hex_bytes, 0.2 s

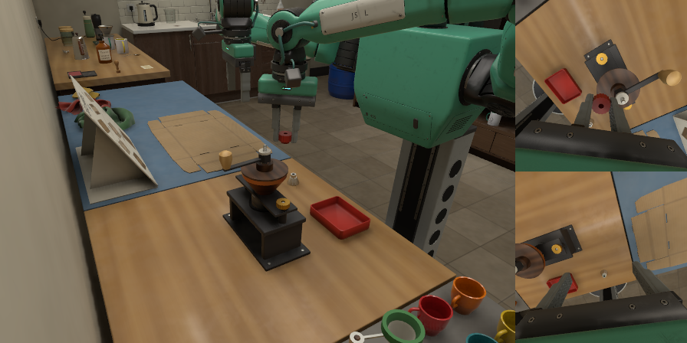R -49 266 911, 0 100 0, -36 0 93, 102. L 60 296 693, -1 100 0, -98 -1 18, 27. Base. Camera 568, 0 48 88, 100 -1 0

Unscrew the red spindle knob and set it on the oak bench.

7F45B782E7DB7F5D0470384F62A9EA7FD805843FEF800800800
